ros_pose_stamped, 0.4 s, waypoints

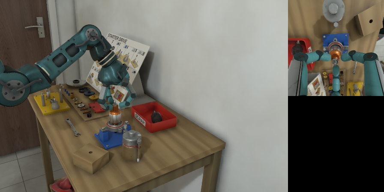R 565 29 122, 1 1 -100, -80 59 -1, 29, tips 0 -23 137, 20 11 136, -20 11 136. Base. Camera 187 -659 494, 54 75 -39, 81 -58 2
pose: {position: {x: 0.5646, y: 0.0288, z: 0.1220}, orientation: {x: -0.450, y: 0.893, z: 0.000, w: 0.007}}
gripper: {position: 0.0293}
thumb: {thumb_x: 0.0000, thumb_y: -0.0234, thumb_z: 0.1365}
index: {index_x: 0.0195, index_y: 0.0113, index_z: 0.1363}
middle: {middle_x: -0.0198, middle_y: 0.0114, middle_z: 0.1363}
base: {forward: 0.0000, left: 0.0000, turn_left: 0.000}

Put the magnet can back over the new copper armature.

pose: {position: {x: 0.5650, y: 0.0257, z: 0.1454}, orientation: {x: -0.450, y: 0.893, z: 0.000, w: 0.007}}
gripper: {position: 0.0379}
thumb: {thumb_x: 0.0000, thumb_y: -0.0269, thumb_z: 0.1366}
index: {index_x: 0.0224, index_y: 0.0130, index_z: 0.1366}
middle: {middle_x: -0.0231, middle_y: 0.0131, middle_z: 0.1366}
